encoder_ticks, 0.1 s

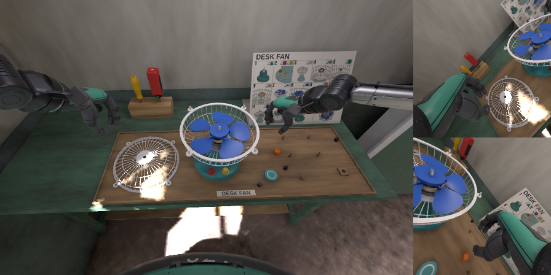R joints 100 63 -119 106 71 -34 26, 506 -230 993, 1 -1 -100, 89 45 0, 38, tips 15 20 125, 24 73 126, 6 73 125, -10 41 66, -21 39 60. L joints 63 86 -63 133 64 -60 40, 410 254 1090, 0 0 -100, -98 22 0, 23, tips 15 -28 124, 24 -66 125, 7 -65 126, -10 -40 66, -21 -39 60. Torso joints 373. Base. Head 0 49. Camera 87 0 1427, 64 0 -77, 0 -100 0
3191,2767,692,3252,2857,1663,2344,38,15,20,125,24,73,126,6,73,125,-10,41,66,-21,39,60,2763,3023,1326,3562,2779,1363,2506,23,15,-28,124,24,-66,125,7,-65,126,-10,-40,66,-21,-39,60,373,0,0,2048,2048,2602

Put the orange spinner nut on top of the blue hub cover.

3118,2769,682,3209,2789,1728,2380,38,15,20,125,24,72,126,6,73,125,-10,41,66,-21,38,59,2763,3023,1326,3562,2779,1363,2506,22,15,-28,124,24,-66,125,7,-65,125,-10,-41,66,-21,-39,59,373,0,0,2048,2048,2601
